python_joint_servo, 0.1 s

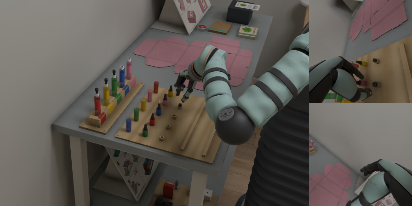R joints 116 76 -70 123 -123 106 -139, 419 -157 423, 0 0 -100, 100 0 0, 81, tips 13 -10 103, 18 89 104, 3 90 105. L joints 27 52 -42 124 48 -81 47, 430 186 50, 15 21 -97, -81 58 0, 14, tips 12 -21 104, 12 -58 106, 5 -36 62. Torso joints 273. Base. Camera -19 1213 765, 39 -73 -56, -87 -50 5
right.servo_j([2.022, 1.323, -1.223, 2.154, -2.149, 1.849, -2.421])
right.gripper.move(0.081)
right.move_thumb(0.013, -0.010, 0.103)
right.move_index(0.018, 0.089, 0.104)
right.move_middle(0.003, 0.090, 0.105)
left.servo_j([0.472, 0.902, -0.732, 2.173, 0.830, -1.420, 0.812])
left.gripper.move(0.014)
left.move_thumb(0.012, -0.021, 0.104)
left.move_index(0.012, -0.058, 0.106)
left.move_middle(0.005, -0.036, 0.062)
torso.move(0.273)
base.move(0.000, 0.000, 0.000)

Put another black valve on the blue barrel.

left.servo_j([0.449, 0.885, -0.746, 2.141, 0.779, -1.383, 0.800])
left.move_thumb(0.012, -0.020, 0.104)
left.move_middle(0.005, -0.037, 0.061)
